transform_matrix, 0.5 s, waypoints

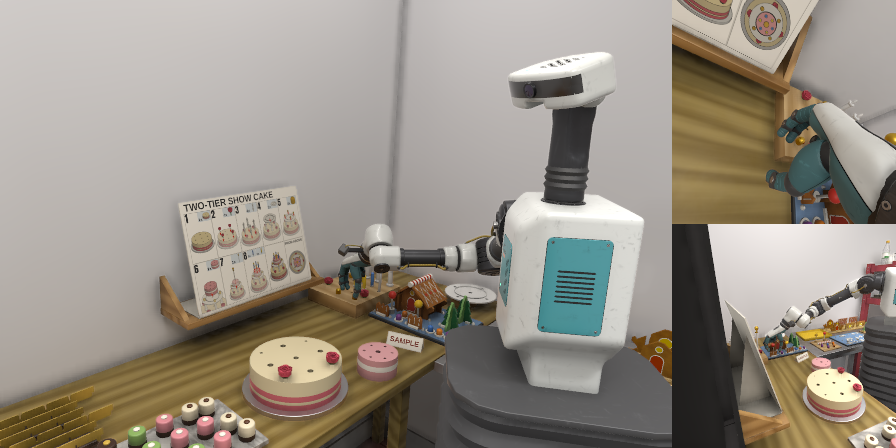R 414 -574 122, 4 -4 -100, 62 -78 5, 47, tips 15 16 124, 24 78 126, 7 78 125, -10 40 66, -22 40 59. Base. Camera 219 850 691, 17 -96 -25, -98 -18 4
matrix: 0.781 0.624 0.040 0.414 0.625 -0.780 -0.038 -0.574 0.007 0.055 -0.998 0.122; gripper: 0.047; thumb: 0.015 0.016 0.124; index: 0.024 0.078 0.126; middle: 0.007 0.078 0.125; ring: -0.010 0.040 0.066; little: -0.022 0.040 0.059
base: 0.000 0.000 0.000

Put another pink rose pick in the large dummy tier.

matrix: 0.984 0.178 0.012 0.388 0.178 -0.982 -0.063 -0.703 0.001 0.064 -0.998 0.101; ring: -0.010 0.041 0.066; little: -0.021 0.040 0.059
